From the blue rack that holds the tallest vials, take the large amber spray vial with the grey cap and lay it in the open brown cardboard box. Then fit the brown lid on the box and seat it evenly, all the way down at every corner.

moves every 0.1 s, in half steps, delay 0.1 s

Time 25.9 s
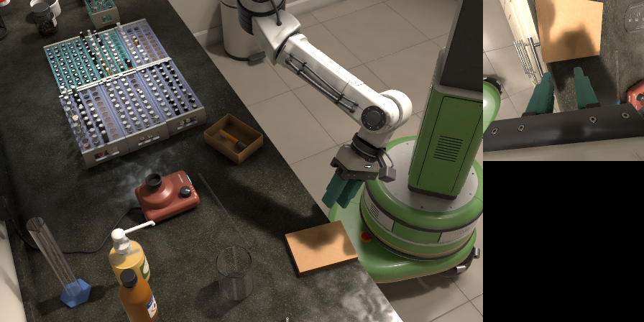C548 R537733427451579464428440466032e506652491

R538498510472482548500e596476459
R534500510472480548500e612478461
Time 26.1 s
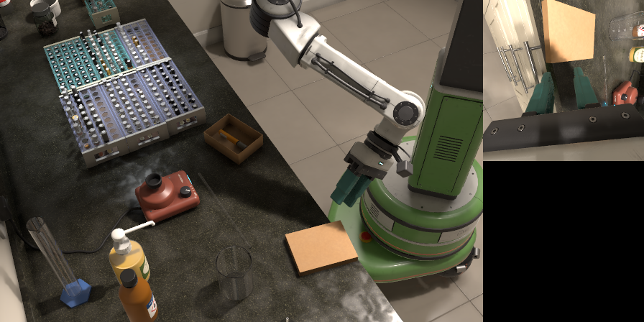C548 R540733427443569456438428467032e510651489

R530508508474482546500e618494473
R516534500476484542500e606534495
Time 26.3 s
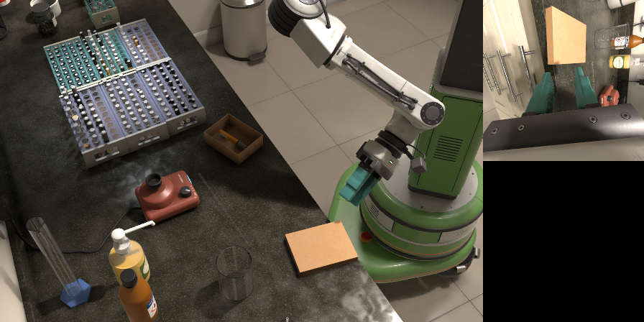C548 R544733428436553445454416472032e521649485

R500556492480488536500e586566513
R486554486486490524500
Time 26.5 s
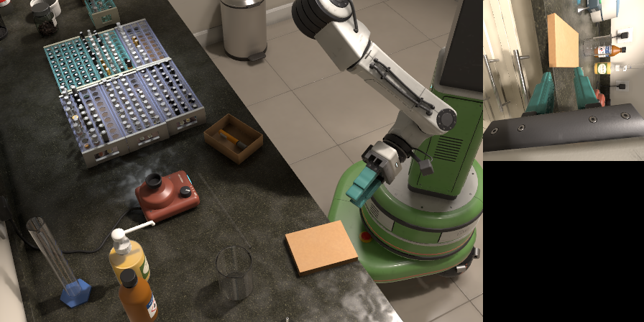C548 R546735428432537437470407477032e533651484

R484538484492494514500
R488520488
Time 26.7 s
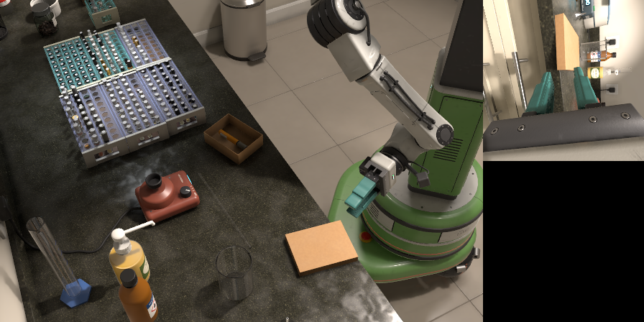C548 R544742427432527432480404482032e539658486

R496508496
hold
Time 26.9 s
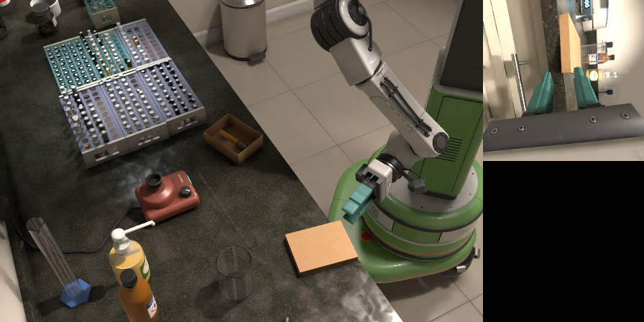C548 R543744425432524431483403483032e541661487

hold
hold
